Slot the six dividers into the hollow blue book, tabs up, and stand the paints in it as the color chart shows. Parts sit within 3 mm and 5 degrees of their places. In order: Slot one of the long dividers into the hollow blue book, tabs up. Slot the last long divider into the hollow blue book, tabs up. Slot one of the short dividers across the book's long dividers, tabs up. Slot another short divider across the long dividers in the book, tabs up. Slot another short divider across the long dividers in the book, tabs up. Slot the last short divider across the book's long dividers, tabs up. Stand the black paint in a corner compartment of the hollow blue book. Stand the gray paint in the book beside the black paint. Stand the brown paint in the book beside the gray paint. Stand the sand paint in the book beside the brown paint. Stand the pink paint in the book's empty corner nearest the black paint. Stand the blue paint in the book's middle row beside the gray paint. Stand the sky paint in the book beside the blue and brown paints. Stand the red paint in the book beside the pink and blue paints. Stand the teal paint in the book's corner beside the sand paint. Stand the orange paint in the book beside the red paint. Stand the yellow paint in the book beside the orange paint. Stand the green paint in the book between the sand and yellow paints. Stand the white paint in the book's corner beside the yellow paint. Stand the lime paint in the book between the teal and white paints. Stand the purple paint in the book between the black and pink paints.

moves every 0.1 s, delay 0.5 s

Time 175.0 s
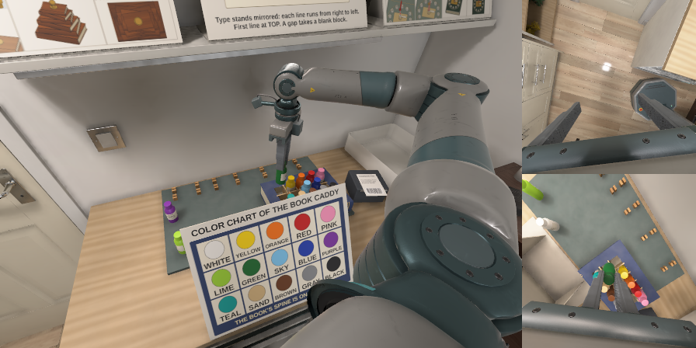C542 R518621394499600500542500591022e598554363 L335593200500600500571500571128e375520125 E455542

hold
hold
hold
hold
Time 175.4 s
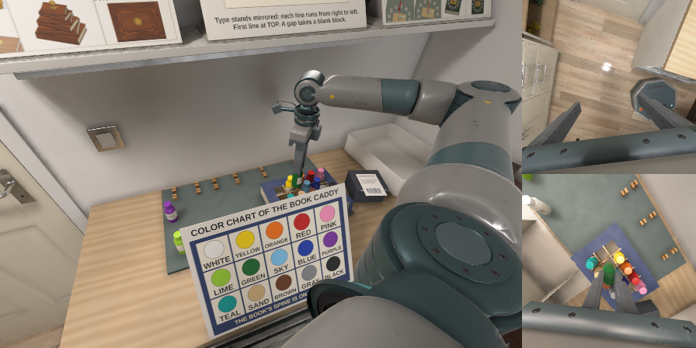C542 R530628394500600499542501591022e606555357 L334593200500600500571500571128e374520125 E455542

hold
hold
R499499499
R499499498
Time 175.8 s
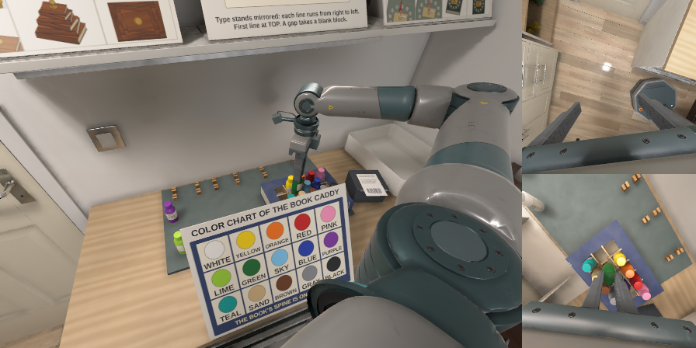C542 R530634394500600500542500591022e606556357 L335593200500600500571500571128e375520125 E455542

hold
hold
hold
R500504499
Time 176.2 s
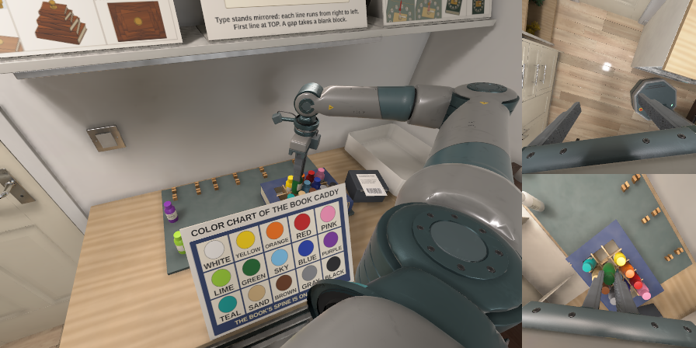C542 R530634394500600500542500591022e606556357 L335593200500600500571500571128e375520125 E455542

R500510499
R501519499
R501525500
R501527500
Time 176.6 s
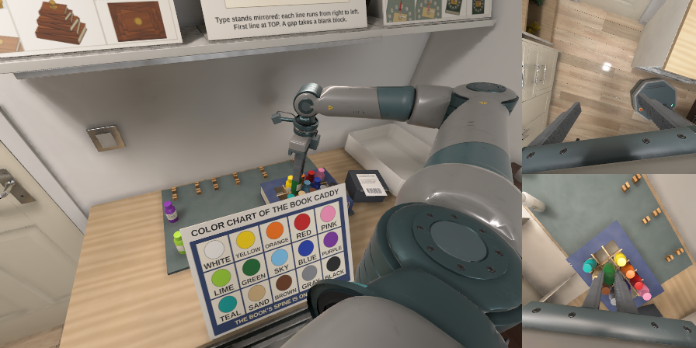C542 R530634394500600500542500591022e606556357 L335593200500600500571500571128e375520125 E455542

R500525499
R501519499
R501513499501500500517
R501506499
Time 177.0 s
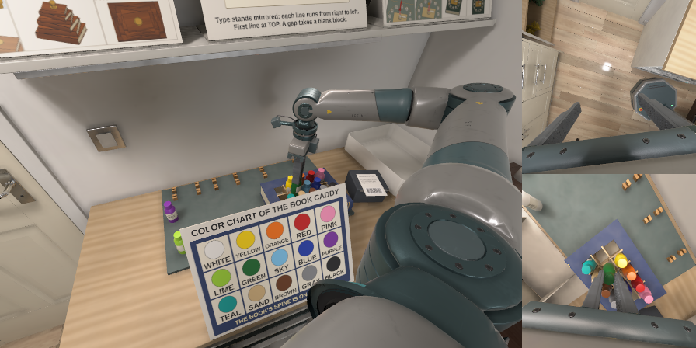C542 R529638394500600500542500591022e606556358 L335593200500600500571500571128e375520125 E455542

hold
R500500499500500500500
R501498499
R501490499
